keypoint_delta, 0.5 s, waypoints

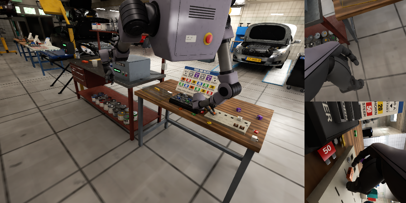R 534 599 1015, 62 73 -29, 53 -12 84, 26, tips 14 18 124, 23 73 126, 5 45 67, -12 42 60, -27 38 54. L -344 414 1127, -11 82 -57, -37 -56 -74, 24, tips 15 -20 124, 23 -73 125, 5 -44 74, -11 -40 66, -27 -38 59. Base. Camera 631, 2 46 89, 100 -4 0

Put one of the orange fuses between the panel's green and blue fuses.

R483522506528467484530464493t500500500i500501500m500500507r500499505l500500504 L500500500498497497501502503t500500500i500500500m500500501r500500500l500500499 B500500500
